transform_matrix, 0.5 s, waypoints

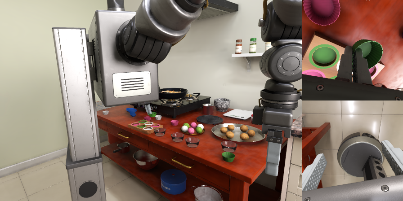R 280 -462 224, 1 1 -100, -82 -57 -1, 92. L 336 485 76, 20 -20 -96, 65 -70 28, 4. Base. Camera -105 -727 451, 34 91 -21, 93 -36 -4
right matrix: 0.568 -0.823 0.007 0.280 -0.823 -0.568 0.006 -0.462 -0.001 -0.009 -1.000 0.224; gripper: 0.092
left matrix: 0.731 0.653 0.198 0.336 0.682 -0.703 -0.203 0.485 0.007 0.283 -0.959 0.076; gripper: 0.004
base: 0.000 0.000 0.000

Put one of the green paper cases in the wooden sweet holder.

right matrix: 0.568 -0.823 0.007 0.281 -0.823 -0.568 0.006 -0.462 -0.001 -0.009 -1.000 0.224
left matrix: 0.839 0.529 0.126 0.268 0.544 -0.817 -0.194 0.503 0.001 0.232 -0.973 0.081; gripper: 0.005
